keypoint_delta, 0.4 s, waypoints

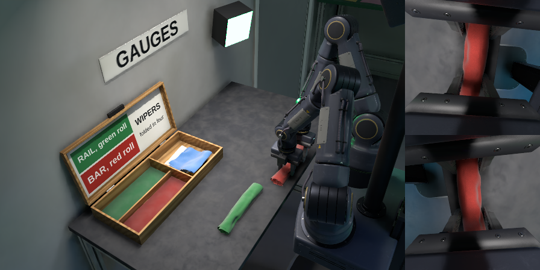R 316 1052 1170, -7 99 -10, -81 0 58, 50. L 262 1052 1094, 7 99 10, 82 0 -58, 41. Base. Camera 1068, -4 62 79, 100 7 0

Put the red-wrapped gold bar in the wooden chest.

R500500500494499504507499495 L499500500 B500500500
